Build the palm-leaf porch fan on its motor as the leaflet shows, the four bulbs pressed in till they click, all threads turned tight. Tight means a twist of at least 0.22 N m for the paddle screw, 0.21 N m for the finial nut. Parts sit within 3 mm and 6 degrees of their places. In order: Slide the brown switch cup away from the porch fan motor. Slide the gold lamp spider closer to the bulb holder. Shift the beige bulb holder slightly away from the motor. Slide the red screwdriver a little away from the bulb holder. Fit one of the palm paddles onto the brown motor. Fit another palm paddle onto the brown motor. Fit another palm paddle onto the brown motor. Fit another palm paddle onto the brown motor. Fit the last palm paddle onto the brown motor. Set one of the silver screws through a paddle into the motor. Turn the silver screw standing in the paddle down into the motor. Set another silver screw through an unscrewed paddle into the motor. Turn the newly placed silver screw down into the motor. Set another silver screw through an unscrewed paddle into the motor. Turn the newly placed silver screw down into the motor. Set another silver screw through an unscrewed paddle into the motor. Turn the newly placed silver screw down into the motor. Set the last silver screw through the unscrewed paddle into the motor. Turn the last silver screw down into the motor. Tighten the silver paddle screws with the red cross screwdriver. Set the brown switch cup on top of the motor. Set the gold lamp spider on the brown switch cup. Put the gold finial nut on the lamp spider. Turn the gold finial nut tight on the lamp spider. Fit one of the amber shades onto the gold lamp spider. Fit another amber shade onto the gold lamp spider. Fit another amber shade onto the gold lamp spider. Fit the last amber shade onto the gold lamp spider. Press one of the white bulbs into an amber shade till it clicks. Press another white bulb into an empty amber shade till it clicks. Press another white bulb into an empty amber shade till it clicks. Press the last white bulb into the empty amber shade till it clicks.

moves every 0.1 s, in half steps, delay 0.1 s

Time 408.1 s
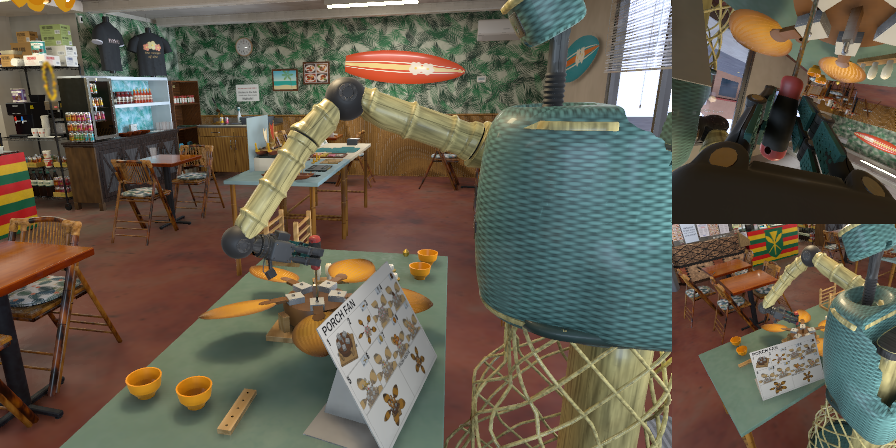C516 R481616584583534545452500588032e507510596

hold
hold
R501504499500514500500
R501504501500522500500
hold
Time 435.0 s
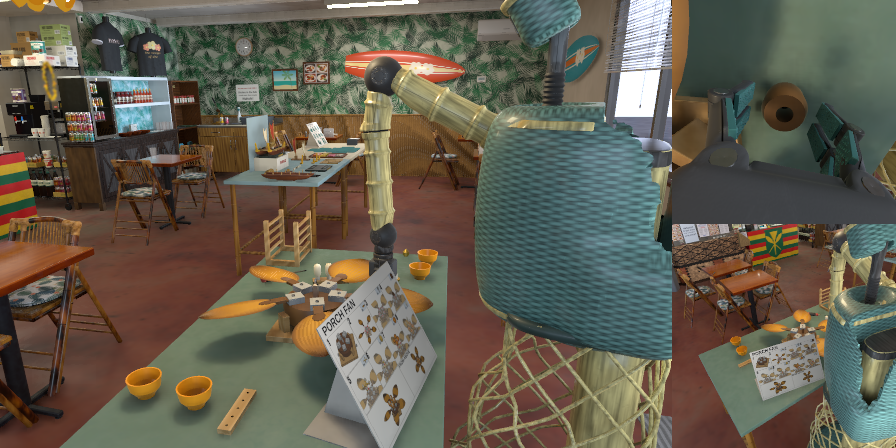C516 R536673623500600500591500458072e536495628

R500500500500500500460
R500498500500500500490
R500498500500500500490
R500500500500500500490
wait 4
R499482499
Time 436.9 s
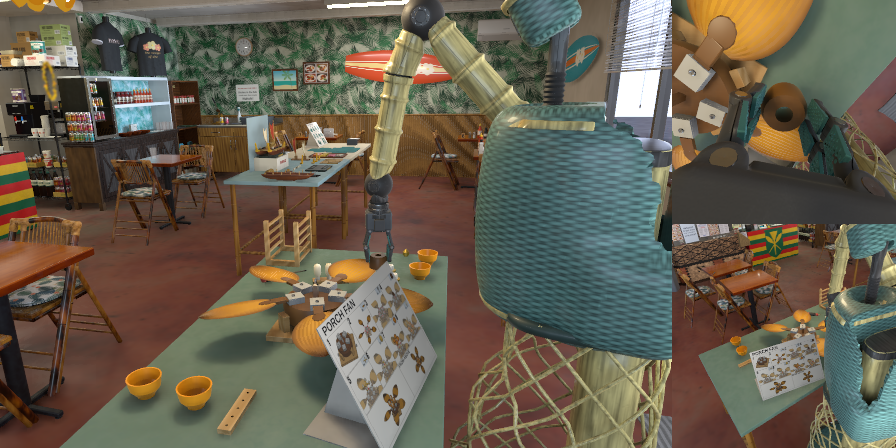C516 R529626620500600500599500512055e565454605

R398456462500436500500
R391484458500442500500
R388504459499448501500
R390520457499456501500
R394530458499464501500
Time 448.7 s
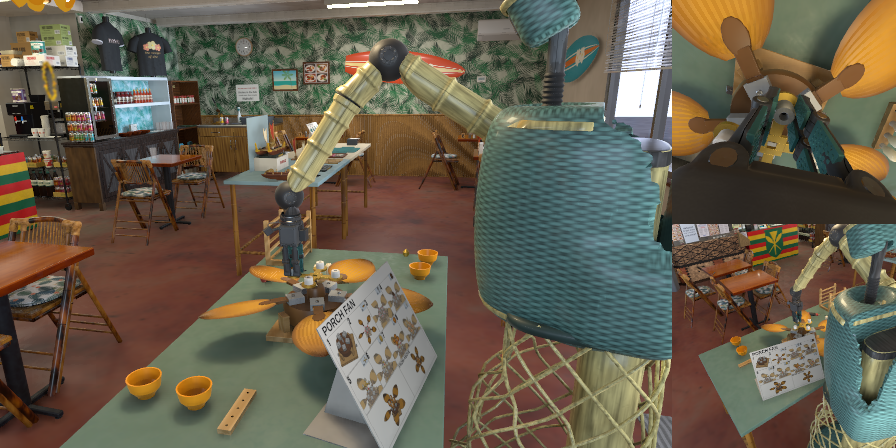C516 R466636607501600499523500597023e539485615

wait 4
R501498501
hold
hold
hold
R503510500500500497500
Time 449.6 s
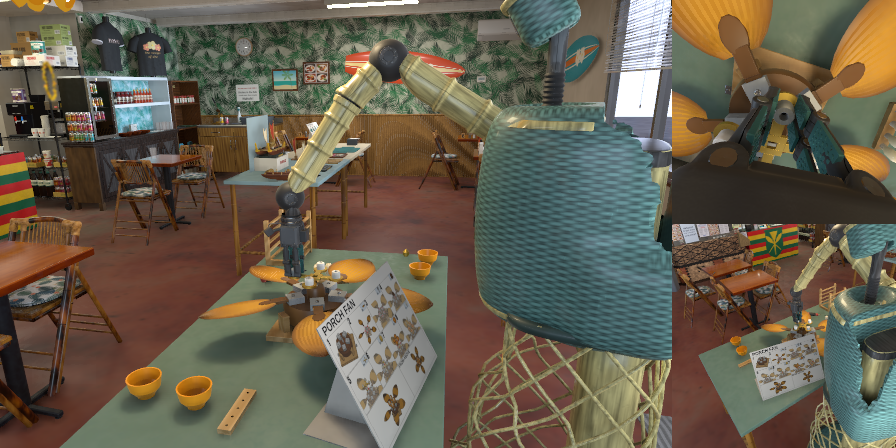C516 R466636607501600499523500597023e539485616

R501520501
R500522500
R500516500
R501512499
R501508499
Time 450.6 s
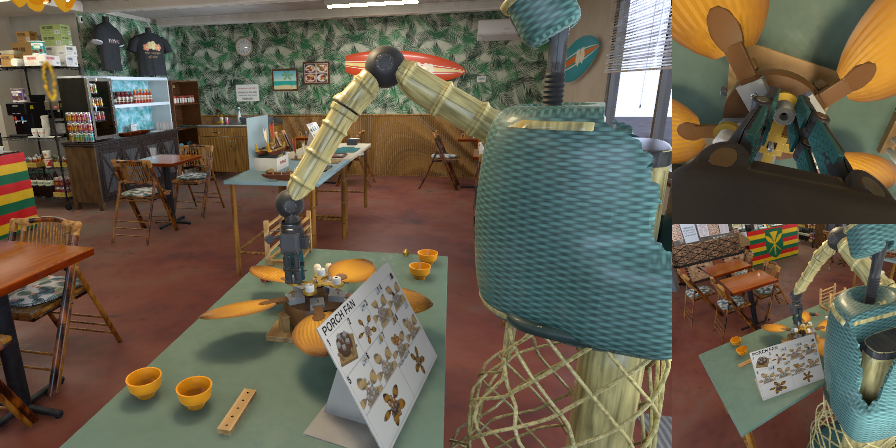C516 R466642608503600499523500597023e536489616

R500508500502498504500
hold
hold
R501500501501500501510
R501500501500500500504
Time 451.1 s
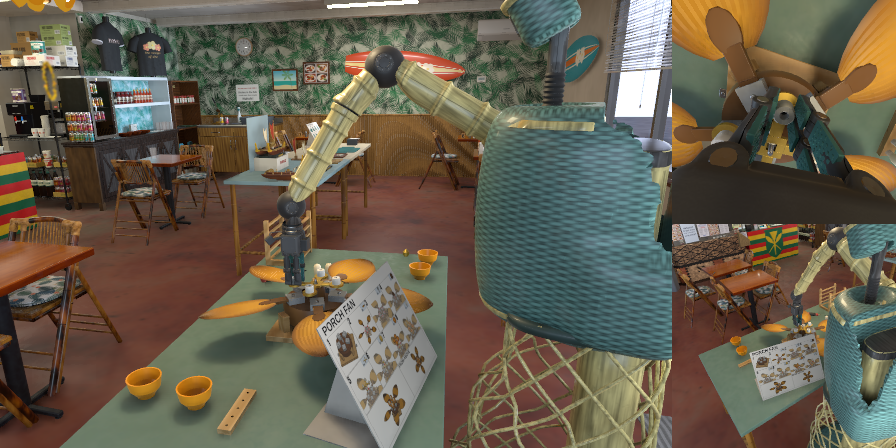C516 R466643608500600500523500597023e536489614

hold
hold
hold
hold
hold
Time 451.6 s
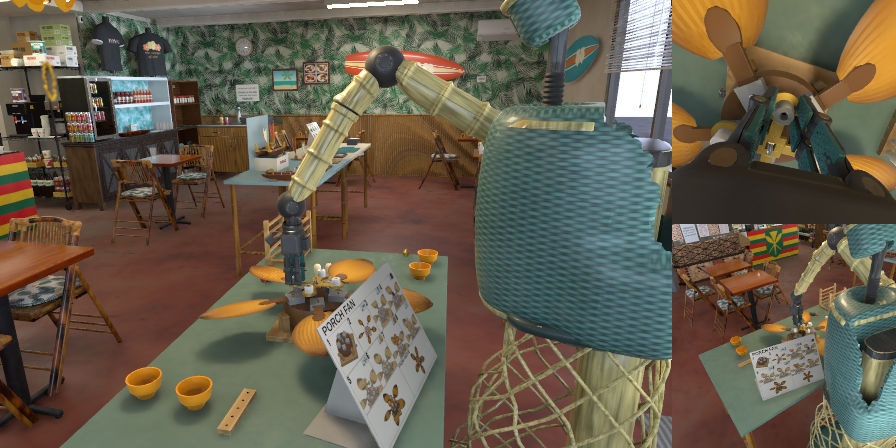C516 R466643608501600500523500597027e536489615

hold
R501502499500500500515
hold
hold
hold
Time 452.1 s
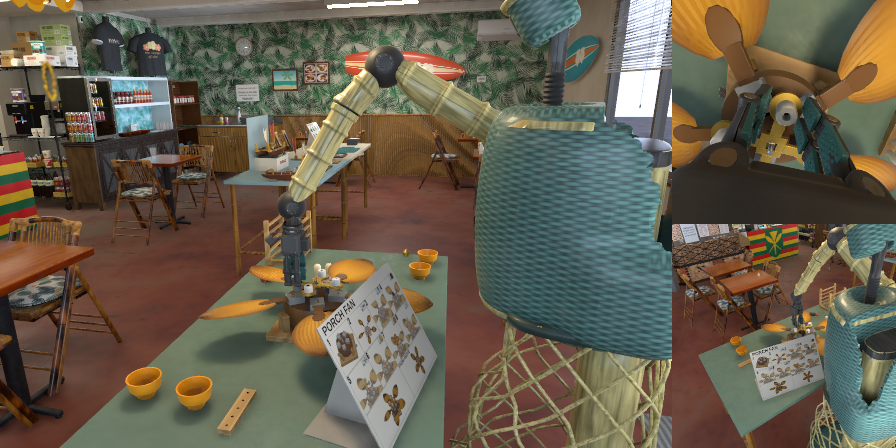C516 R466643608501600500523500597042e536489615

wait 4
R499500499
hold
hold
hold
R499498499501500501500
R499496499500500503493
hold
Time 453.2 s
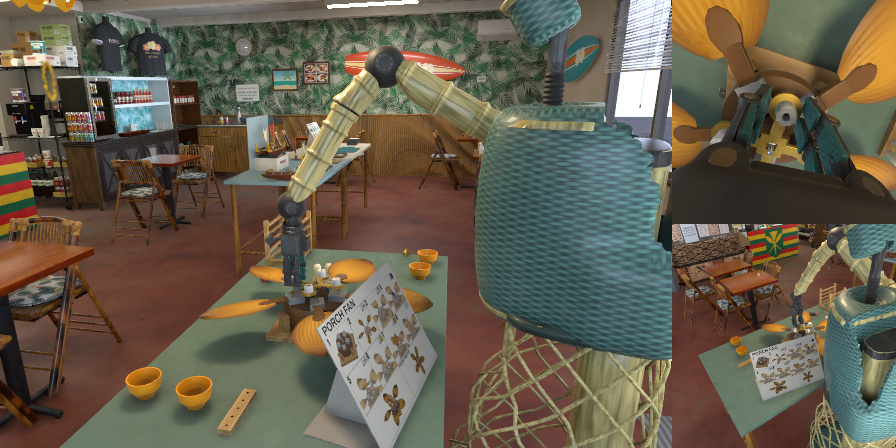C516 R466643607500600500523500597042e536488614

hold
R500500500
hold
hold
R500500500500498500492
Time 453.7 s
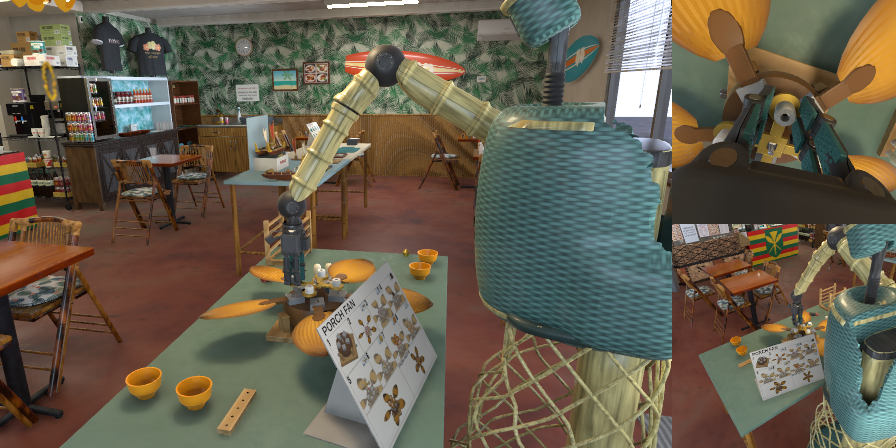C516 R466643607499600500523500597035e536488614

hold
hold
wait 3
R500500500500502500515
hold
hold
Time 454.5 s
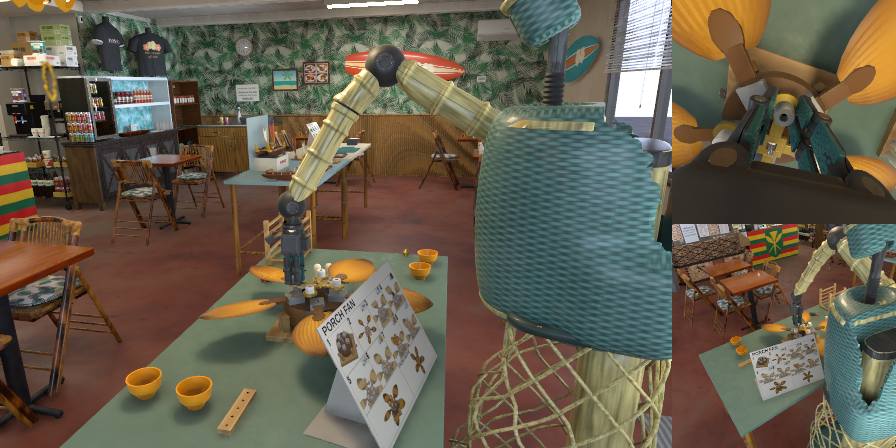C516 R466643607499600500523500597030e536488614

hold
hold
hold
R501480499
R500460500
R500444500
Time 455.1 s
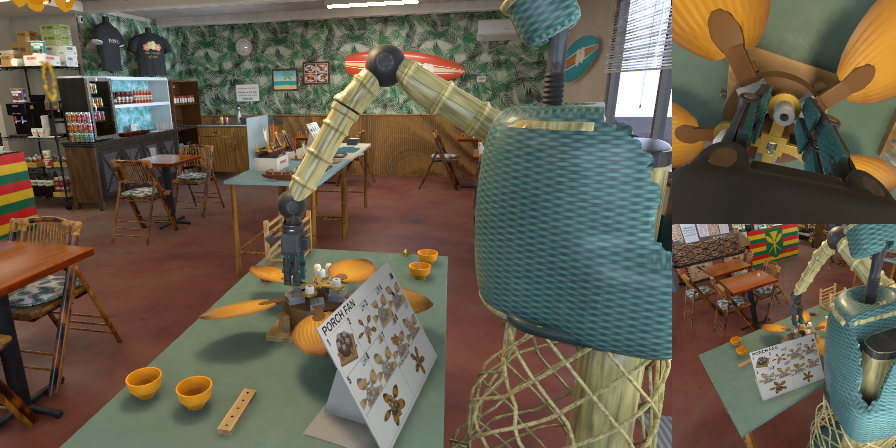C516 R466640607499600500523500597042e538485614

R500440500
R500452500
R500468500
R499486499
R499494499
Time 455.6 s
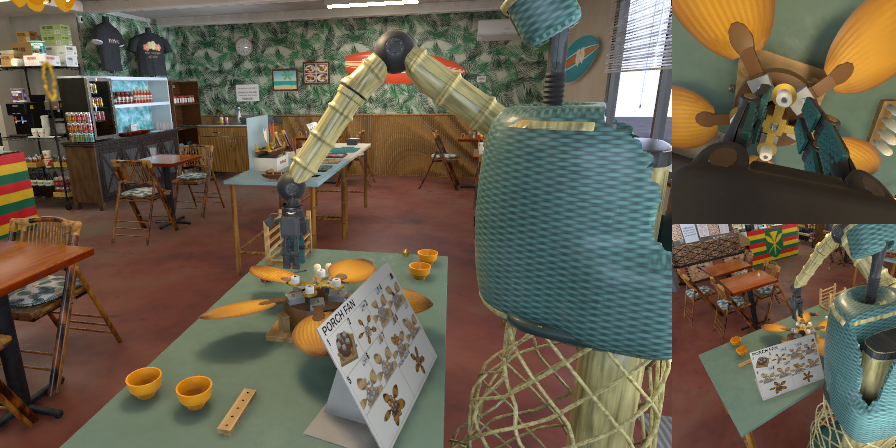C516 R466628607499600500523500597042e543479614

hold
hold
B500500499
B500500489
B500500472
R503500506 B500500455
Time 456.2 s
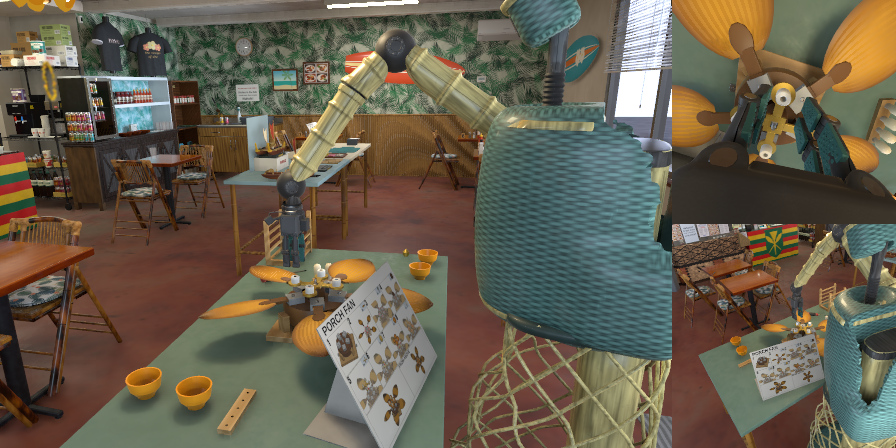C516 R467628611500600500525500597042e546479617

B500500447
B500500448
B500500458
B500500476
R498500496
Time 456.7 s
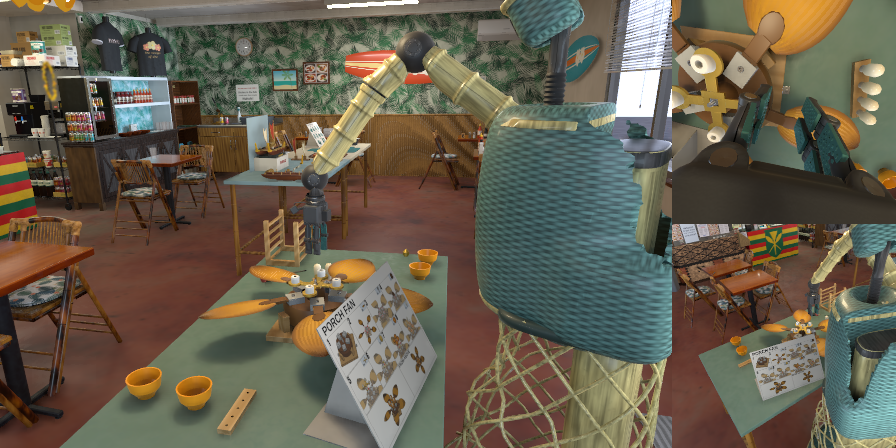C516 R485628639499600500541500591042e562479631

R496500496
hold
hold
hold
R507478510500500500508
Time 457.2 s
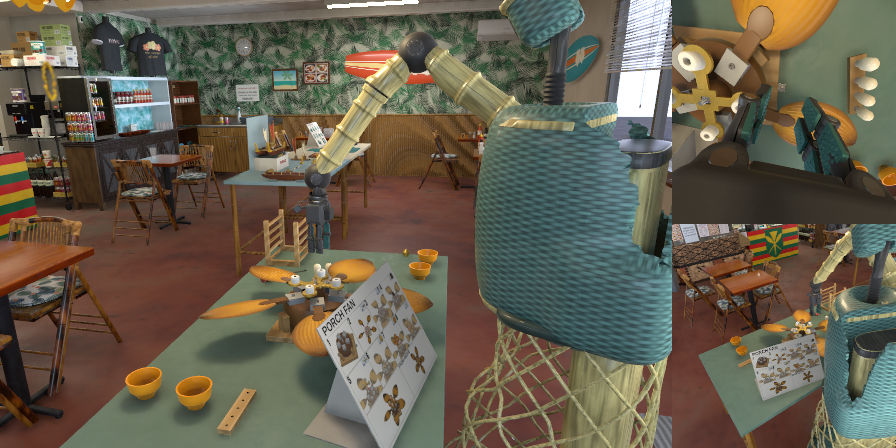C516 R485628639499600500542500591042e562479631

R518460522
R539464550
R558484579
R567504595
R573518598
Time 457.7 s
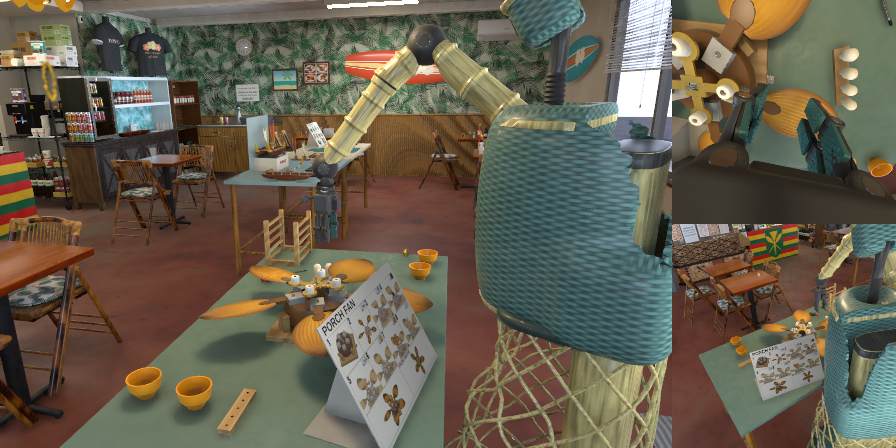C516 R494621652499600500542500591050e573473640

R573524595
R571526594e543512568
R570528595e545516566
R570528595e545516564
R571528597e546518562
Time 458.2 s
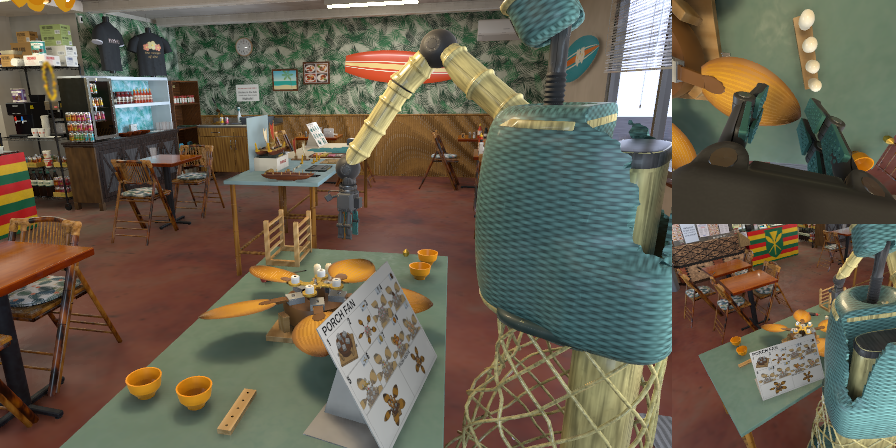C516 R514629679499600500542501591050e585476659

R571526594e546520559
R571528594e547524558
R570528595e550526558
R570528595e551528556
R571528594e553530555
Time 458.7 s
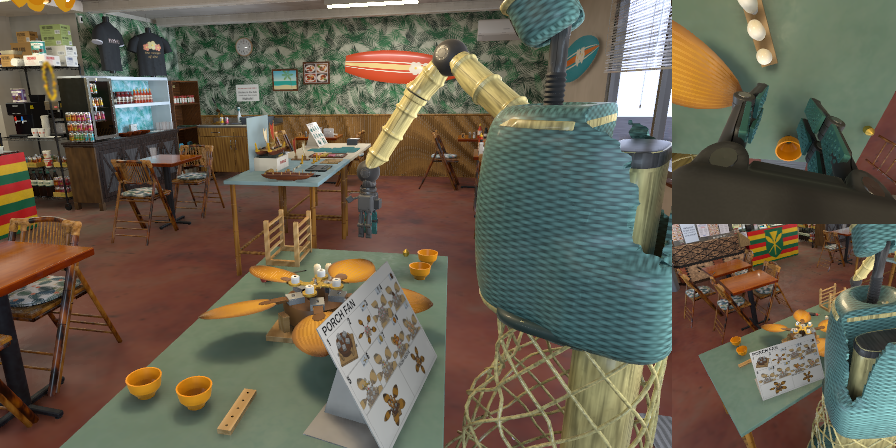C516 R533636705499600500542501591050e600483676

R571528594e553532552
R570526595e556536552
R570528595e555538549
R570528595e555540546
R568528594e555542543
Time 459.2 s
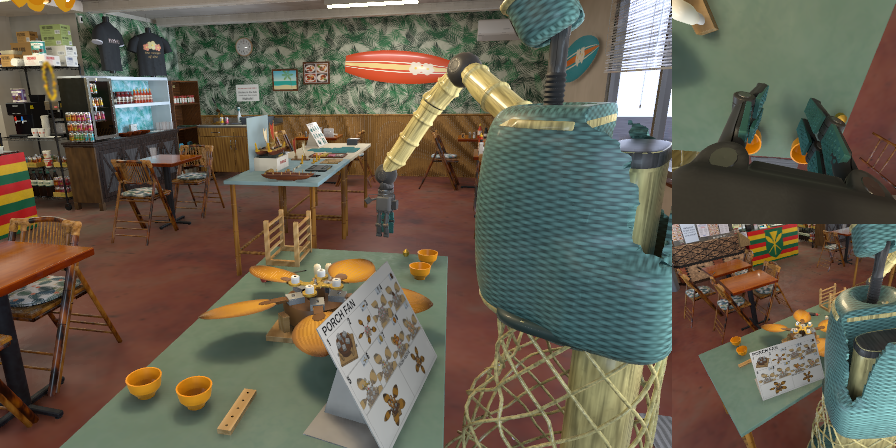C516 R553644731499600499542501591050e616494691

R570532592e555548543
R570540590e548554542
R564546587e542560540
R553560572e530566536
R539568552e512566528
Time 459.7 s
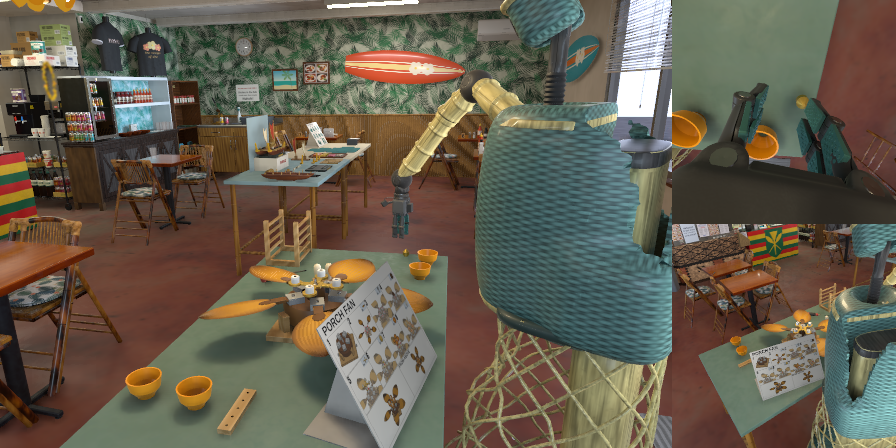C516 R571655756499600499542501591050e629510702

R521556528e502550518
R504538507e496532510
R497516497
hold
hold
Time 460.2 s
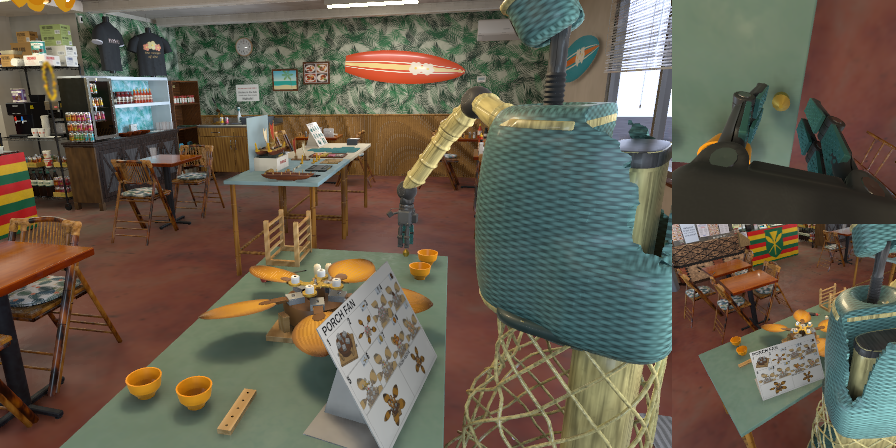C516 R575667762500600500542501591050e629518705

hold
hold
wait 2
R498496496
hold
hold
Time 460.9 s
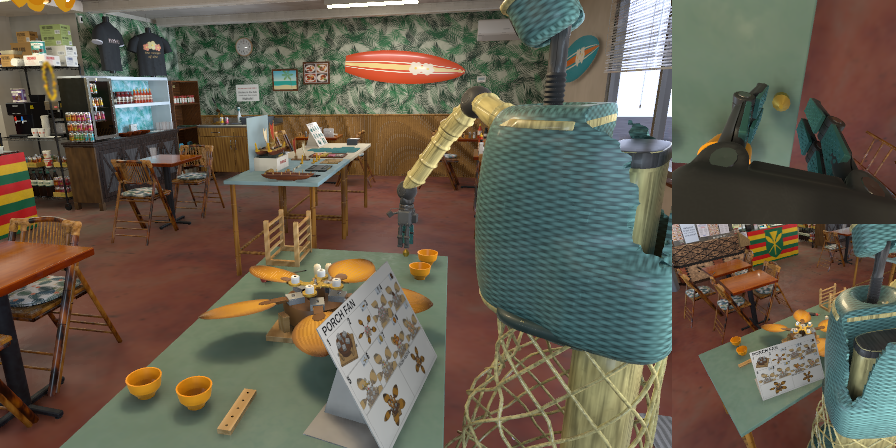C516 R575666762499600500542500591050e628517705

hold
R501510496
R501522493501500499500
R501536493
R500542497
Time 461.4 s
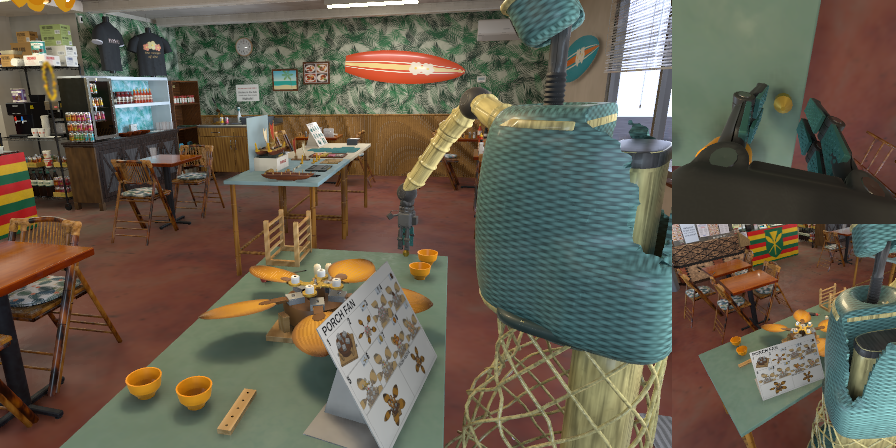C516 R575671761500600500542500591050e626520705

R500536500
R500524500
R500512497
R500502497
hold
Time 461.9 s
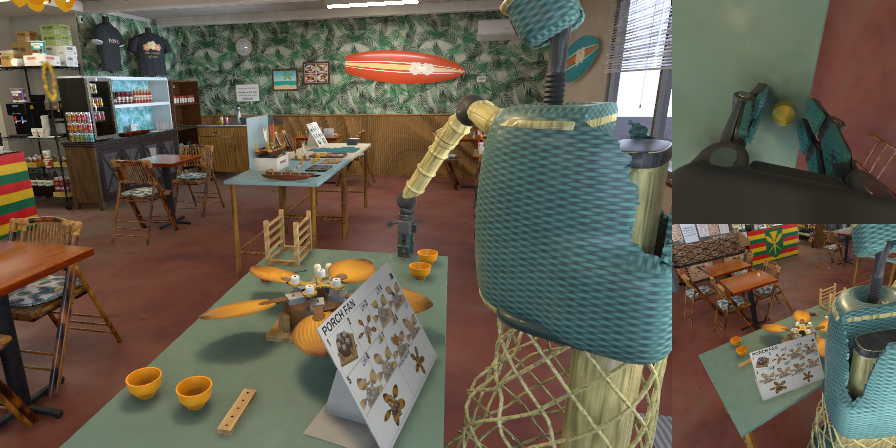C516 R575677761500600500542500591050e625525706

R501498499500500500460
R501498499500500500460
R500498500500500500460
R499498499500500500468
hold
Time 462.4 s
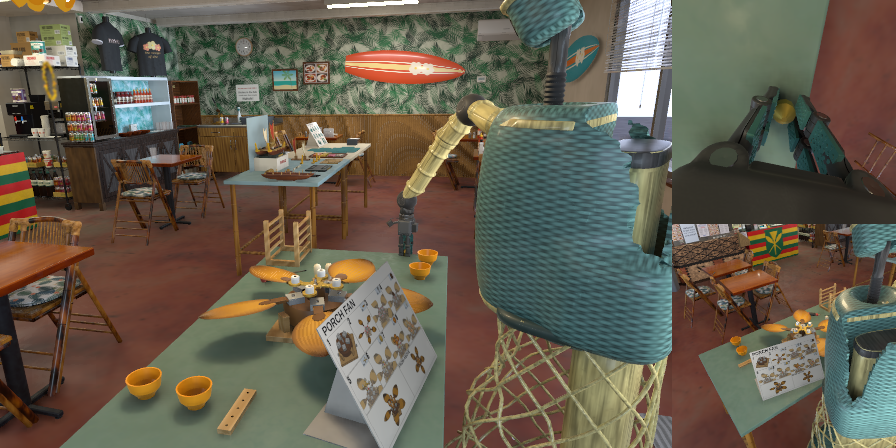C516 R575677761500600500542500591023e625525706

hold
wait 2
R500480497
R497460494500496500500
R485442475500484500500
R473434453500470500500
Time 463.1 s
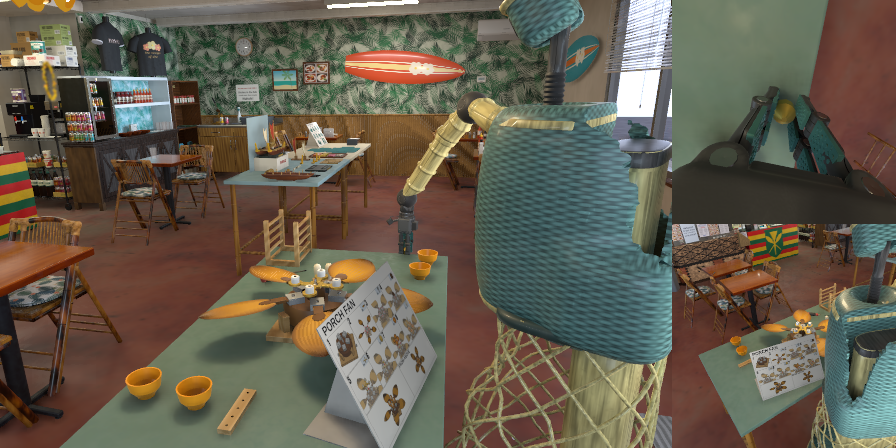C516 R575672760500600500539500592023e626518705

R457436429500454500500
R446446411499440499500e494446478
R441458402499436499500e485456478
R440464397499436499500e481460477
R438468396500432500500e480468481
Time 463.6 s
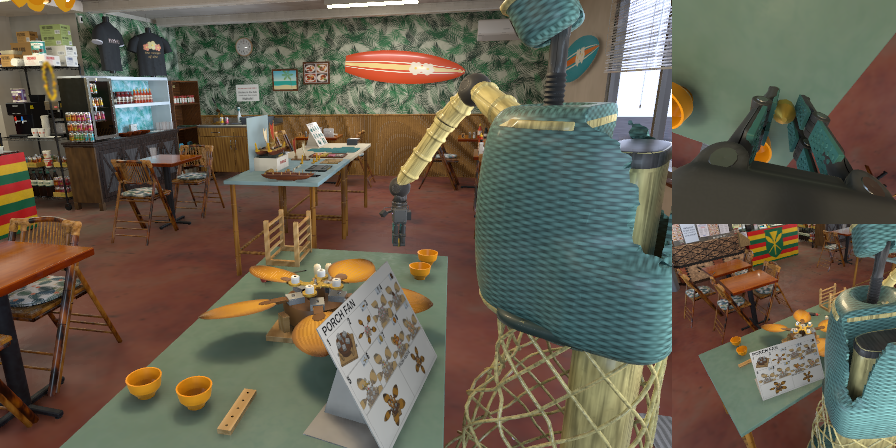C516 R562657738500600500490500600023e623503698

R438472396500426500500
R437472395497422500500
R438472396497422500500
R438472396499422501500
R438472396500424500500e475490485
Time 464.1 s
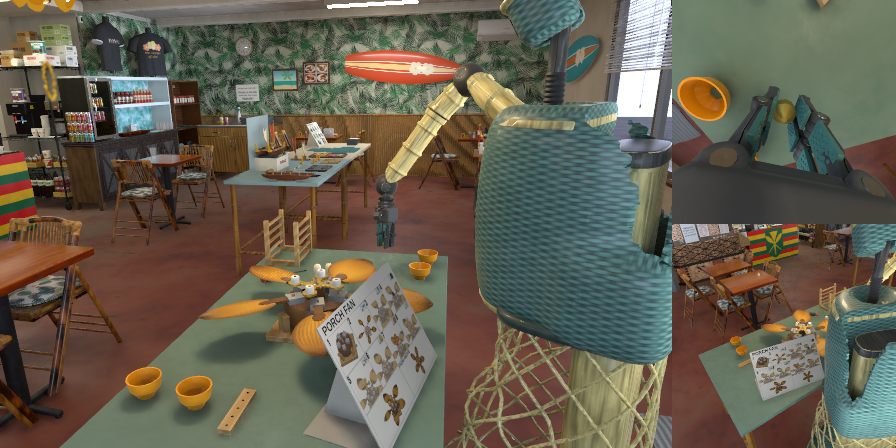C516 R545650710500600500428500569023e616497692

R438472396500424500500e474494487
R440472397497424500500
R438472396497422500500
R438472396499422501500
R438472396499422501500
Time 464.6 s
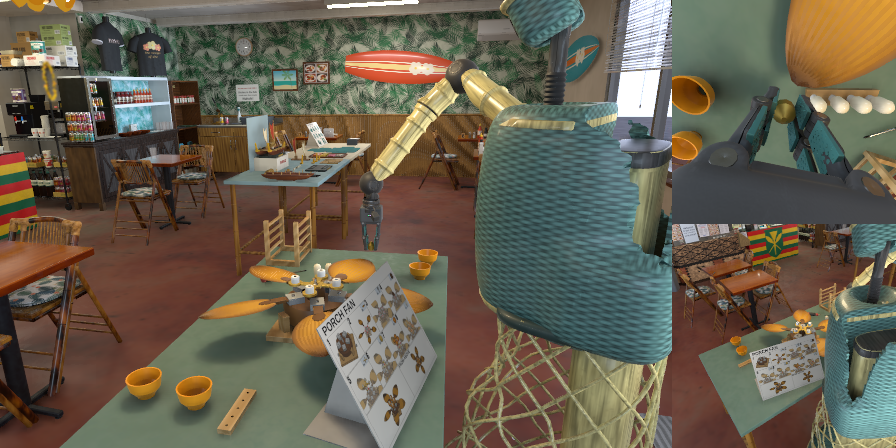C516 R528642681500600500400500502023e606495687

R440472397499424501500e463506484
R441474396500424500500e460510484
R440474397500424500500
R438472396499422501500
R438472396499422501500
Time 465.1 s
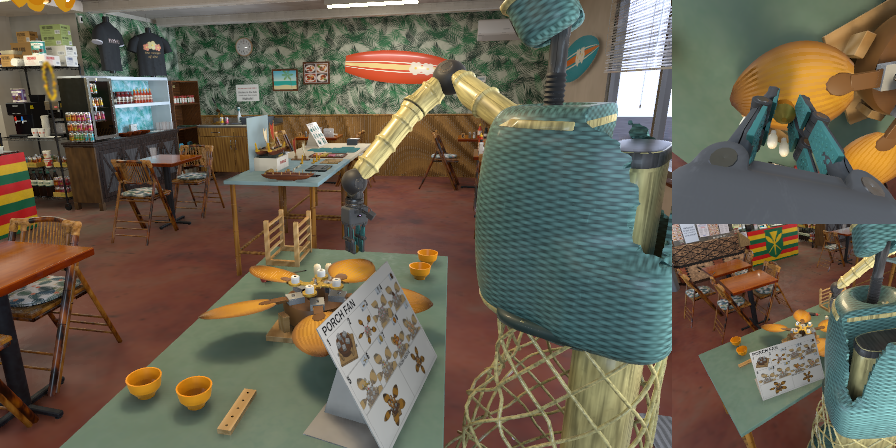C516 R512635653500600501425501434023e594496681

R438472396499422501500e448518476
R440474397497424500500e447522475
R438474399499428501500e444522469
R438476399500434500500e439524465
R440486397500436500500
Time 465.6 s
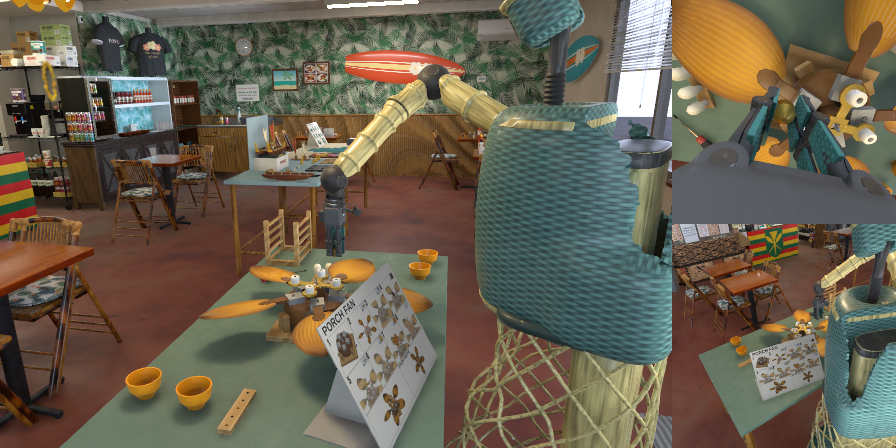C516 R495627625500600500486500401023e578502673

R441498399499436501500
R453520418499446501500
R467538445499462501500
R483542471499480501500e471538490
R496534493
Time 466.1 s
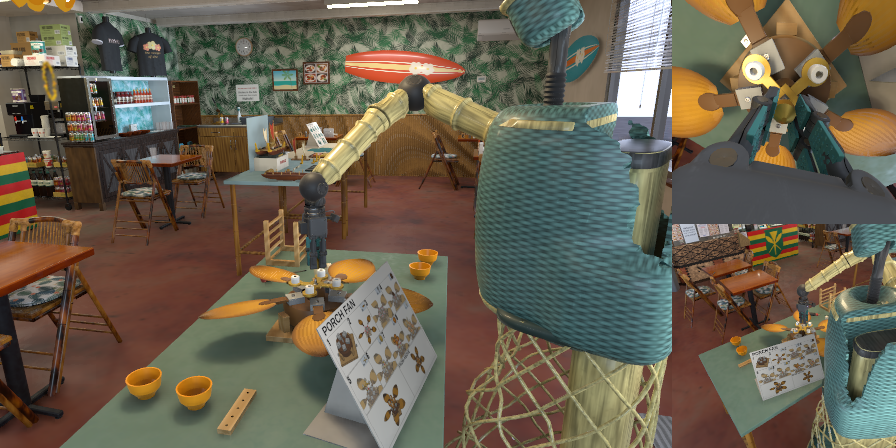C516 R482632604501600500534500406023e563511664

R501518501
hold
hold
hold
hold
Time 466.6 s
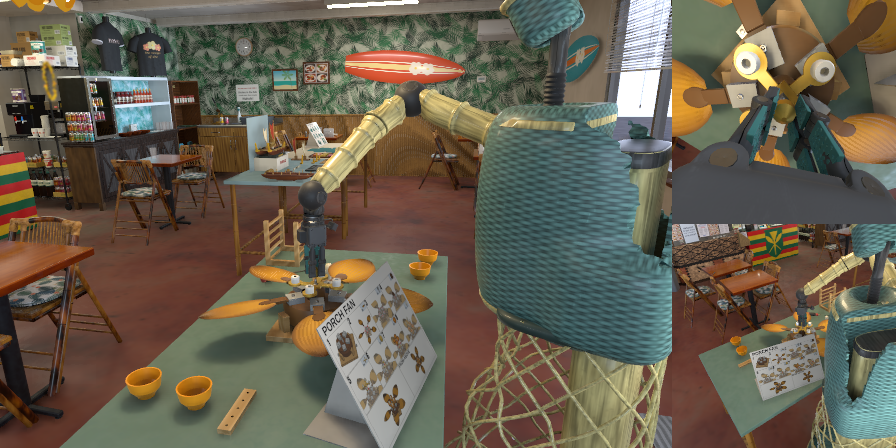C516 R482635603500600500534500406023e563512664

hold
R501500501
hold
R501500501
hold
R500500500
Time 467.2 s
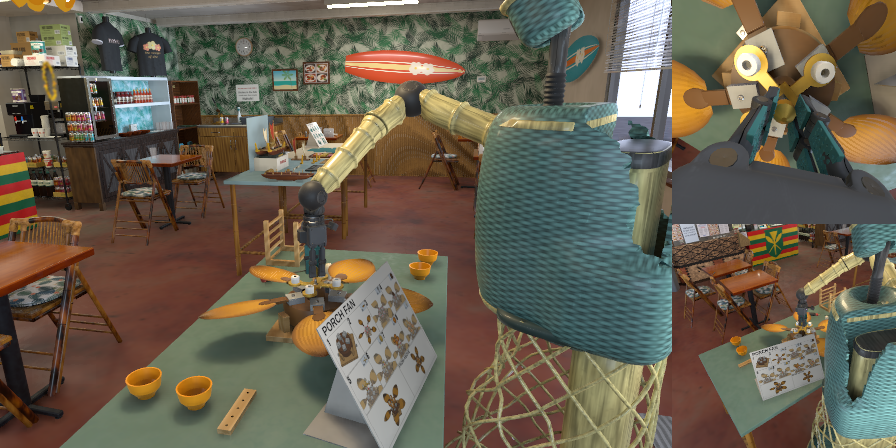C516 R482635604500600500534500406023e563512664

hold
R500504500
R500510503
R500516503501498501500
R499518501
R500516500500500500500
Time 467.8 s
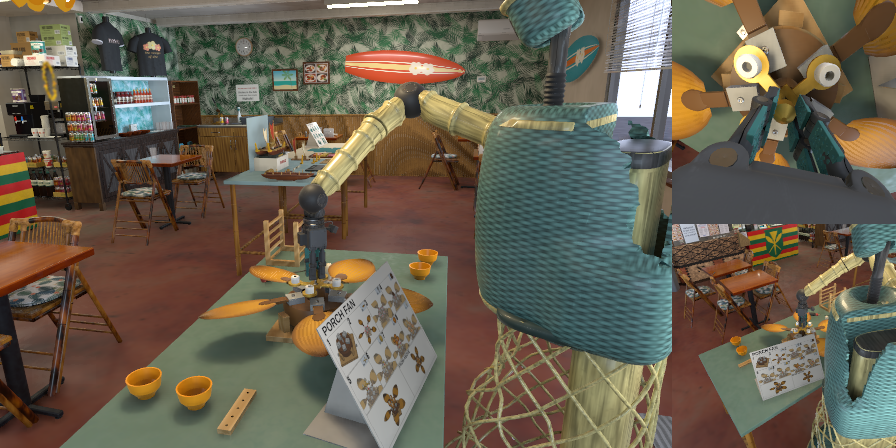C516 R482638604500600500535500406023e562514664

R500514500
R500510500
hold
hold
R500502500500524500500
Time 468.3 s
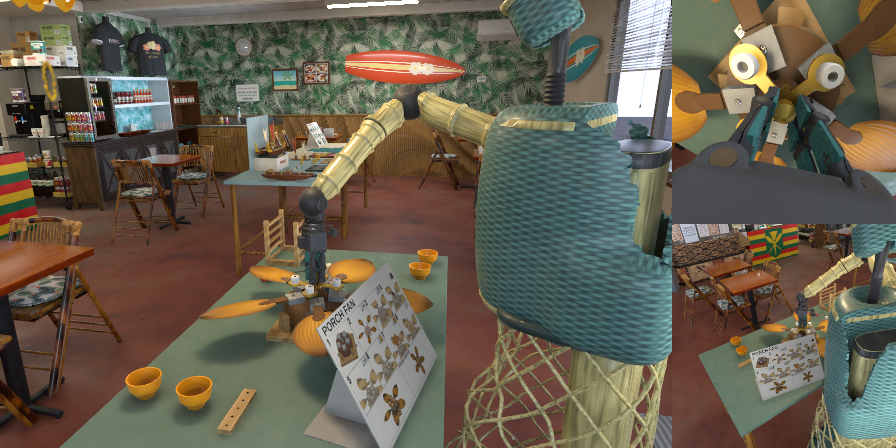C516 R482640604500600500535500406023e561515663

R500502500500550500500e495486487
R500500500500576500500
R499502501500596500500e491472472
R499502501500606500500
R499502501501612499500
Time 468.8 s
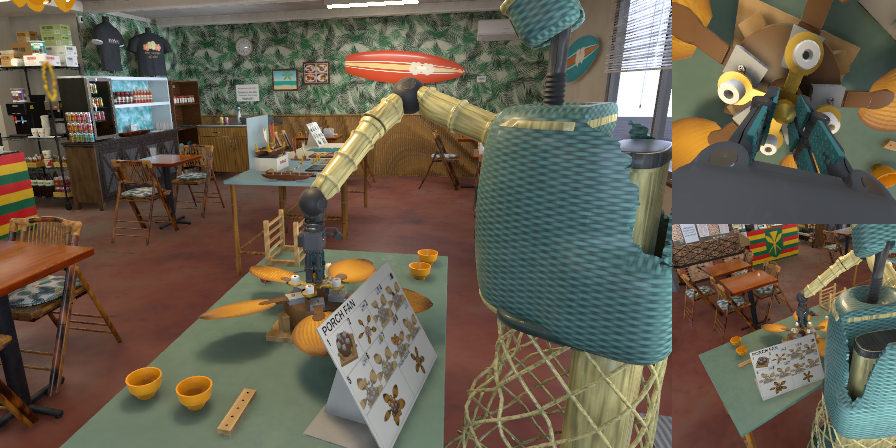C516 R482640604499600500463500407023e559508657

R499502501501612499500e487462458
R500502503501612499500
R500502503501612499500
R499502504501610499500
R499502504501610499500
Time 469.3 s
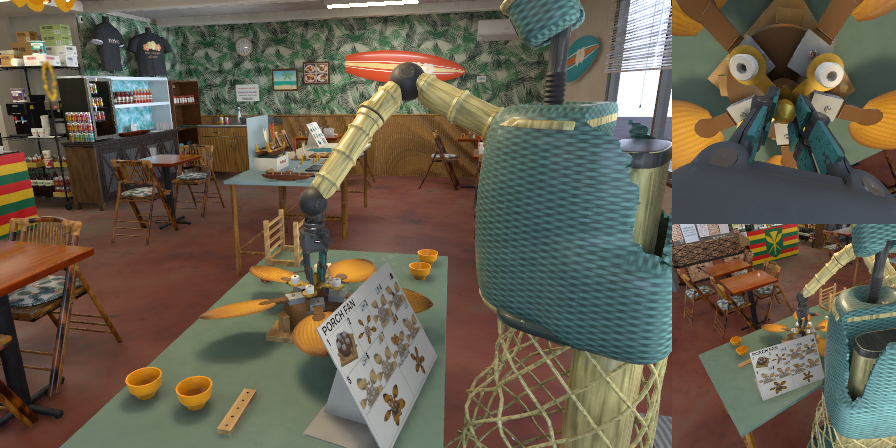C516 R482640604500600500401500486023e556497643

R500502506501612499500
R500502506501612499500
R502502504500612497500
R502502507500612497500e488476431
R502502507500612497500
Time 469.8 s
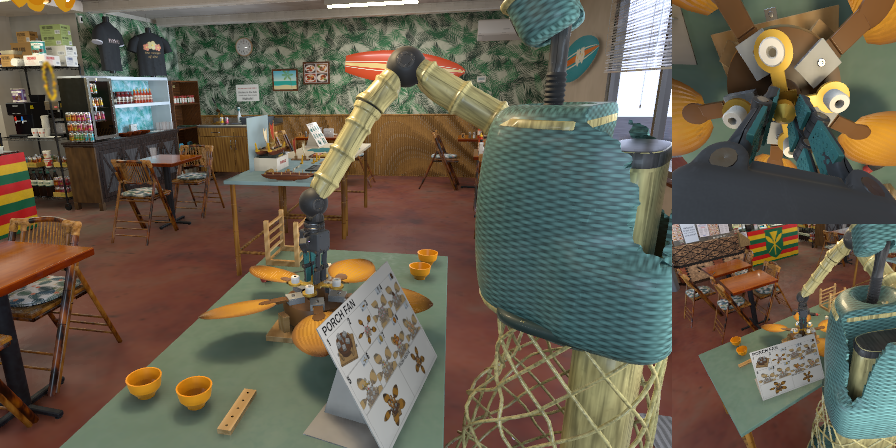C516 R482640604499600499439500579023e552487624

R502502507503604497500
R502502507503594497500e490488447
R502502507501592499500e495496476
R502502507500590497500e497500492
R503502506500588497500e498502496
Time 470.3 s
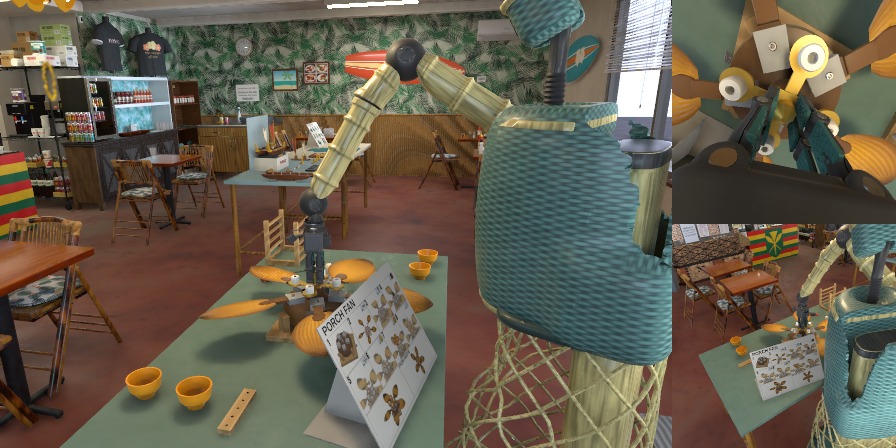C516 R482640604500600500525501597023e550485613

R503502506501590499500e499502501
R502502504501588499500e499502501
R502502504499588499500e499502504
R502502504499590499500e500502506
R502502504501590499500e502502507
